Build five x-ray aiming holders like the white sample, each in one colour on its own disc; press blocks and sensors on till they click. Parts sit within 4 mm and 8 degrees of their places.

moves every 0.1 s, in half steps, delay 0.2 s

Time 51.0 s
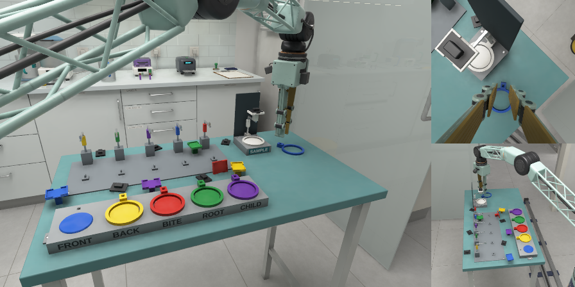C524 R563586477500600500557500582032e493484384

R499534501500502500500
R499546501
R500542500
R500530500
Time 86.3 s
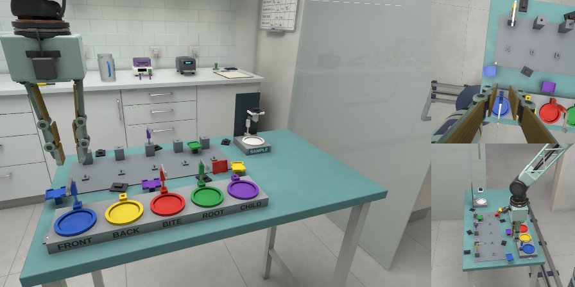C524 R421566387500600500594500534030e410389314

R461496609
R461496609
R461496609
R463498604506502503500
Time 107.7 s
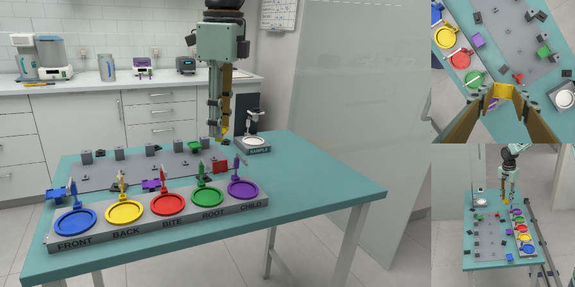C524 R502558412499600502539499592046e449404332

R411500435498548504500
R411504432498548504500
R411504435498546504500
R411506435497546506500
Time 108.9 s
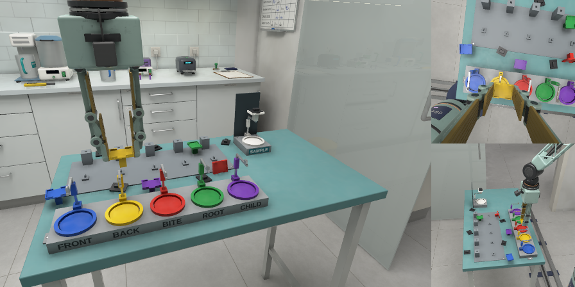C524 R453558375500600505594499534046e419386299

hold
hold
R502508490
R507514480
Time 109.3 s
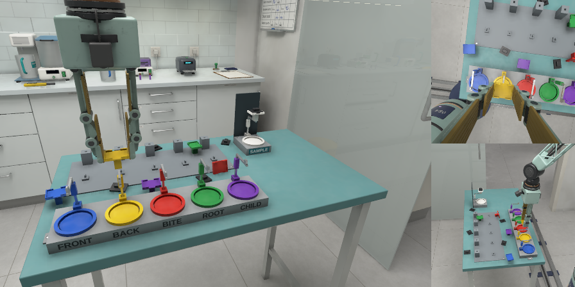C524 R451558374498600504594501534046e419386299

R508514476
R507510480
R503508489
R502508496
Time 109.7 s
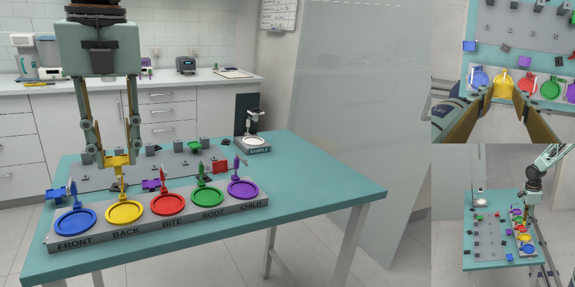C524 R452561371498600504594501534046e420386299

R500508497
R500510500
R499510501
R499510501
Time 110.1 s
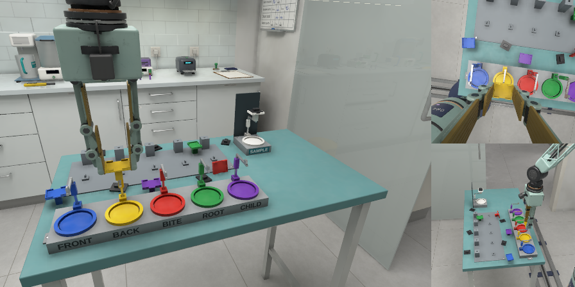C524 R453562369498600504594501534046e421386300

R500506500
hold
hold
hold
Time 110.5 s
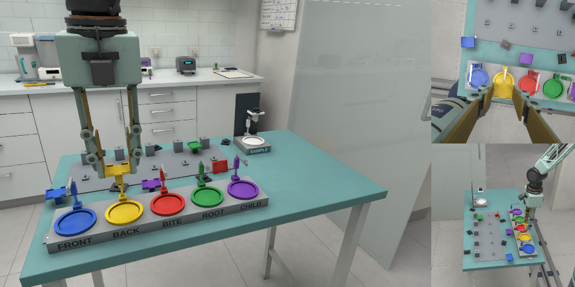C524 R453564369498600504594501534046e422387301

R500512500
R500522500
R500526503
R499530501
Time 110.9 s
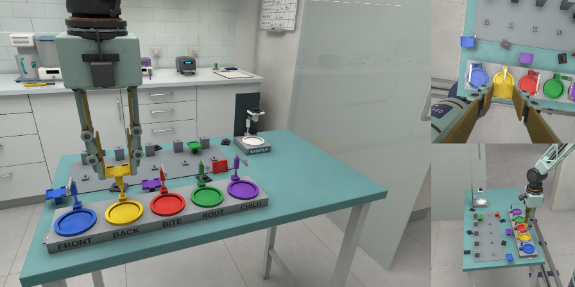C524 R453565369498600504594500534047e422387302

R499532501
R499530501
R499516501
R499502501
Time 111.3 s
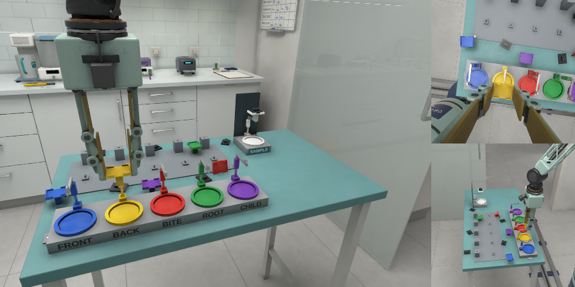C524 R453565369498600504594500534047e422387302

R497490503497500500500
R498482504
R499486501497500500500
R500494500
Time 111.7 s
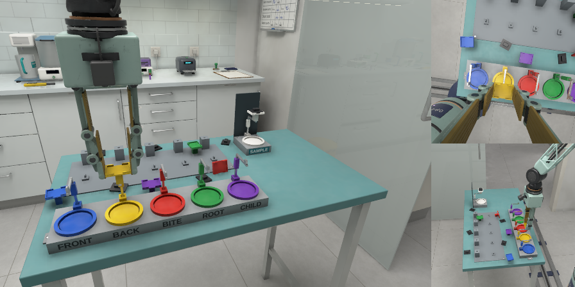C524 R453564370499600503594500534046e422387302

hold
hold
hold
R500510500
R500520500
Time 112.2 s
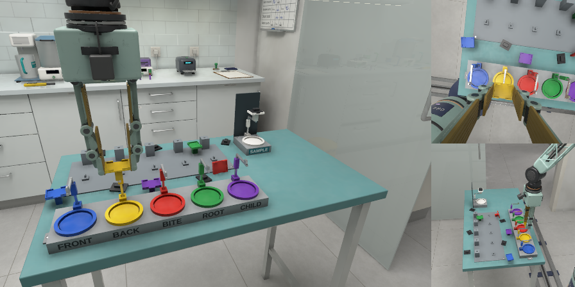C524 R453563370499600502594500534046e421386301

R500518500
R499506499500500500511
hold
hold
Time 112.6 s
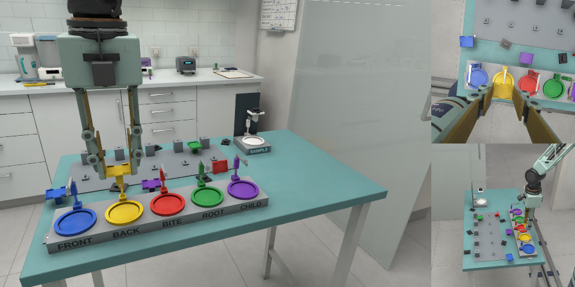C524 R453565370499600502594501534047e422387303

hold
hold
hold
R501498501
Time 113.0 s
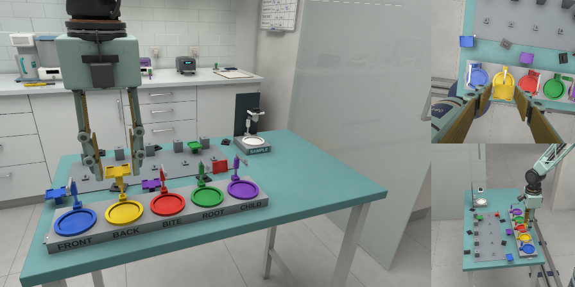C524 R453566369499600502594500534058e422387303

R501484501
R497470503500500500507
R477464507
R454468518500498500500
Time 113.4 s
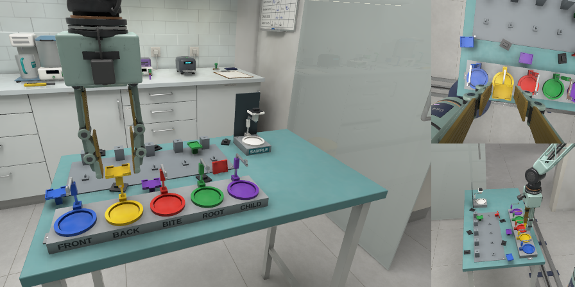C524 R453563370499600502594500534058e422387303

R428478528499494501500
R411490536499492501500
R403510540499492501500
R405524535500492503500
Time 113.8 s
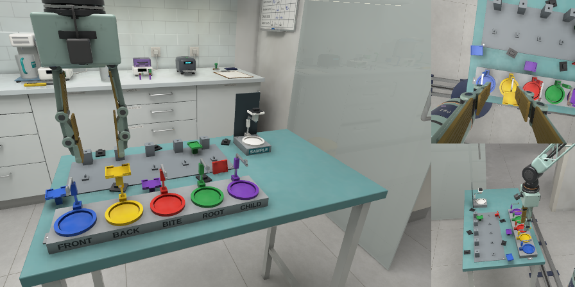C524 R441557374500600502593500536065e416385298

R411542536498492504500
R415554532500492506500
R422562530500492506500
R431562525501494504500
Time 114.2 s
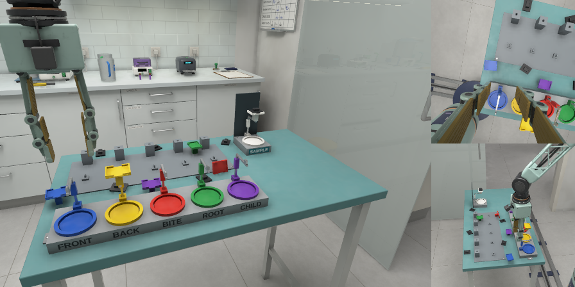C524 R422563382501600500591499541065e410387306

R445558520501496504500
R460552512
R478538509503498506500
R490526504
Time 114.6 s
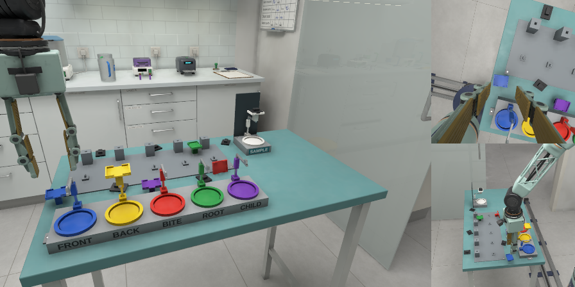C524 R408576387501600499589499545065e405392322

R499512499
hold
hold
R500516500
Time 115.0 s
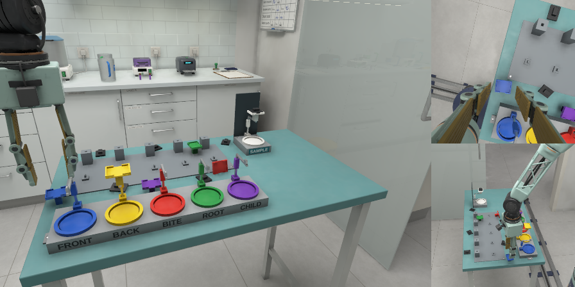C524 R406581388500600499589501546065e404394328

R501536499
R501546499
R500544500
R499532501
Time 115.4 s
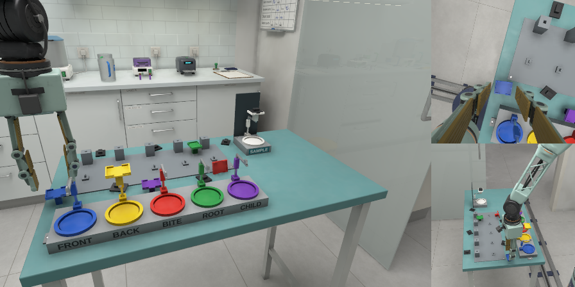C524 R406586387499600499589501546065e405396331

R500520500500500500473
R500508497
hold
hold
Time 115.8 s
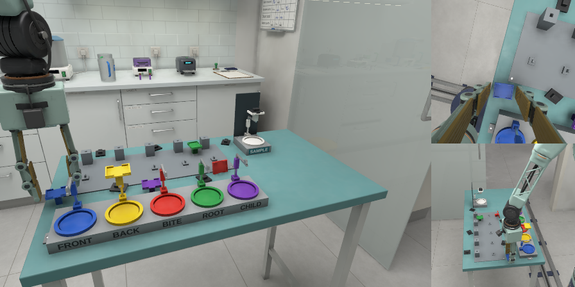C524 R406592387499600499589501546063e405400339

R500500500
hold
hold
hold
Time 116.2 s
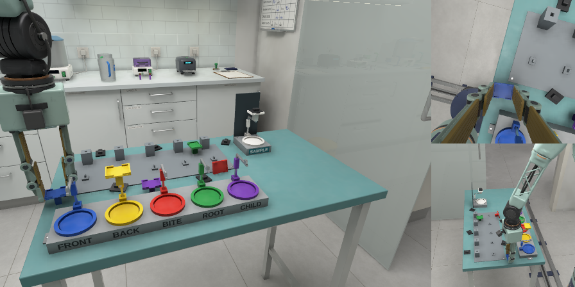C524 R406592387499600499589501546046e405400339

hold
R500484500
R501464499
R507436493500504500500
R515420487503506500500
R527414476501506501500
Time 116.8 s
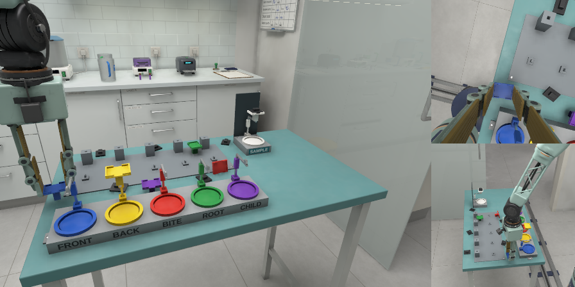C524 R407587387499600500589501545046e405398335

R537418466500508500500
R547430457500510500500
R555440447500508500500
R558450445499508499500
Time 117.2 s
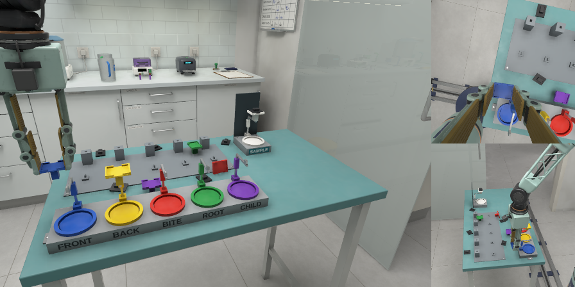C524 R413569381498600502592501540046e407389314

R553456446497508497500
R547472454497506497500
R539486462
R524502478
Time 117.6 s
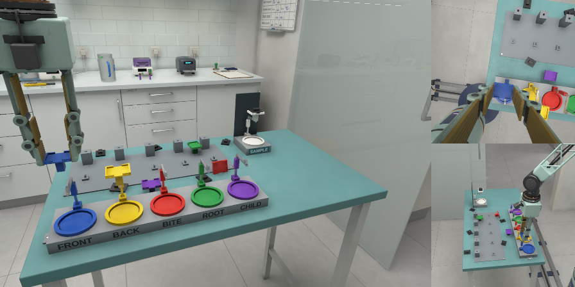C524 R423559371497600504594502535046e409384294

R512512489
hold
hold
hold
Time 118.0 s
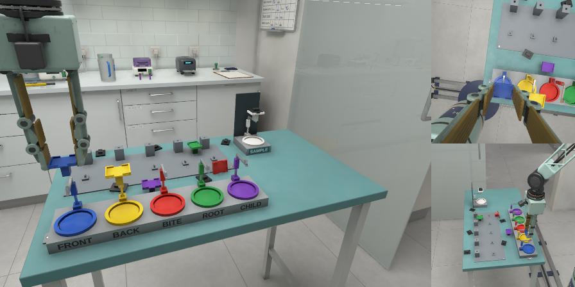C524 R429559366498600503594501534046e410383290

hold
R503508489
R505512479501500499500
R505512476
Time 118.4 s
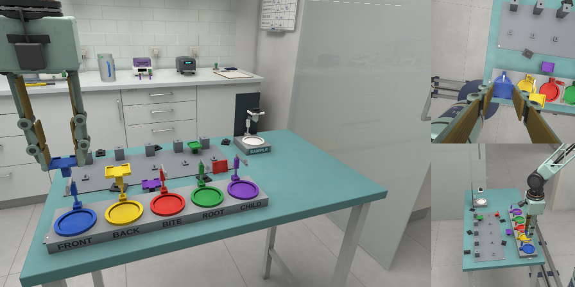C524 R429559366498600503594501534046e410383291

R505510479
R505510487
R503508494
R499508499
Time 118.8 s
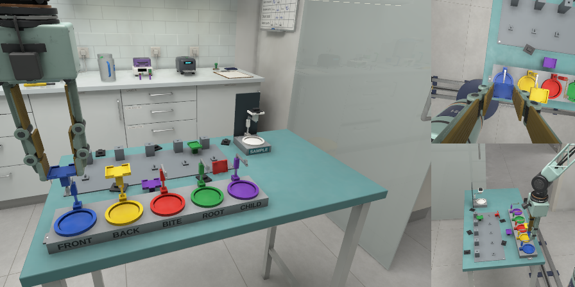C524 R430562361498600504594500534046e410383289

R500510500
R500510500
R500510500
hold
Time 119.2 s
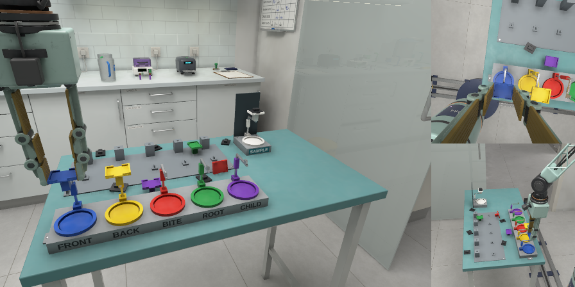C524 R430564361499600503594500534046e411384291

hold
hold
hold
R500512500
R500522500
